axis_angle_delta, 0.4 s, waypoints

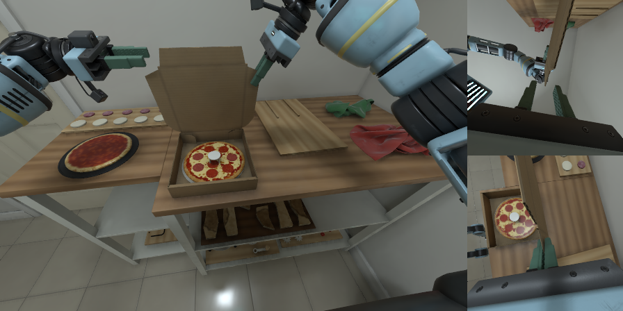R 664 -131 230, 18 45 -88, 98 0 20, 2. L 650 144 295, -1 -100 -1, 98 -1 20, 34. Base. Camera 216 -11 373, 72 -10 -68, -13 -99 0

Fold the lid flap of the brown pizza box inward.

right position: 0.0 0.0 0.0; rotation: -0.76 -0.62 -0.20 0.7; gripper: 0.0
left position: -0.1 -0.6 0.1; rotation: -0.45 0.87 -0.21 0.4
base: 0.0 0.0 0.0
